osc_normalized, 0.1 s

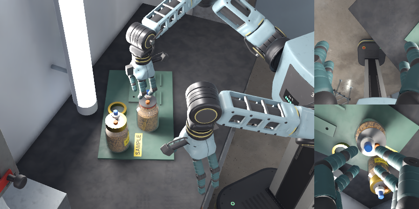R 510 -320 184, 0 1 -100, 0 100 1, 25, tips 19 -21 131, 19 20 131, -19 20 131, -19 -20 131. L 569 84 321, 0 0 -100, 0 -100 0, 112, tips 19 66 131, 19 -66 131, -19 -66 131, -19 66 131. Base. Camera 909 509 1122, -32 -59 -74, -89 46 2

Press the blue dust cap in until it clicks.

[-0.001, -0.027, 0.007, 0.000, 0.000, 0.000, 0.56, 0.000, 0.000, 0.000, 0.000, 0.000, 0.000, 0.000, 0.000, 0.000, 0.000, 0.000, 0.000, 0.000, 0.000, 0.000, 0.000, 0.000, 0.000, -1.00, 0.000, 0.000, 0.000, 0.000, 0.000, 0.000, 0.000, 0.000, 0.000, 0.000, 0.000, 0.000, 0.000, 0.000, 0.000]
